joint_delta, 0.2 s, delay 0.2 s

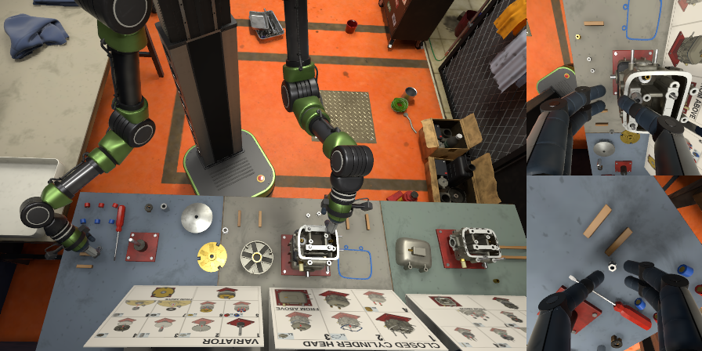R joints 67 11 82 40 -90 95, 322 -620 49, 0 0 -100, -94 -33 0, 25, tips 0 -22 145, 12 20 147, -12 20 147. L joints -13 26 95 14 -82 161, 637 59 251, 1 1 -100, 82 -58 0, 15, tips 0 13 144, 12 -19 146, -12 -19 147. Torso joints 712. Base. Camera 741 -251 1080, -34 23 -91, 48 88 4

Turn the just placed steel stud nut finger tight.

R500501497500501499501t500500501i500500500m500500500 L502521466502511494510t500511503i500500500m500500500 B501501502
